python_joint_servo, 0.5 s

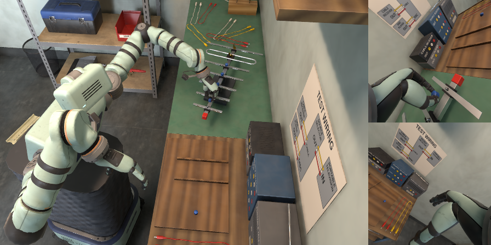R joints 140 80 -54 90 158 -151 107, 483 -264 454, 0 0 -100, 100 0 0, 81, tips 13 -10 103, 18 89 104, 3 90 105. L joints 101 110 -78 111 117 -57 24, 548 385 137, 0 -1 -100, -95 30 0, 4, tips 13 -27 104, 13 -50 106, 6 -38 53. Torso joints 95. Base. Camera 747 -603 1134, -20 62 -76, 95 31 -1
right.servo_j([2.447, 1.395, -0.950, 1.568, 2.758, -2.643, 1.863])
right.gripper.move(0.081)
right.move_thumb(0.013, -0.010, 0.103)
right.move_index(0.018, 0.089, 0.104)
right.move_middle(0.003, 0.090, 0.105)
left.servo_j([1.758, 1.916, -1.367, 1.938, 2.035, -1.001, 0.421])
left.gripper.move(0.004)
left.move_thumb(0.013, -0.027, 0.104)
left.move_index(0.013, -0.050, 0.106)
left.move_middle(0.006, -0.038, 0.053)
torso.move(0.095)
base.move(0.000, 0.000, 0.000)

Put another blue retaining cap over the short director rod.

left.servo_j([1.704, 1.958, -1.390, 1.799, 2.181, -0.973, 0.154])
left.gripper.move(0.000)
left.move_thumb(0.014, -0.037, 0.102)
left.move_index(0.015, -0.040, 0.103)
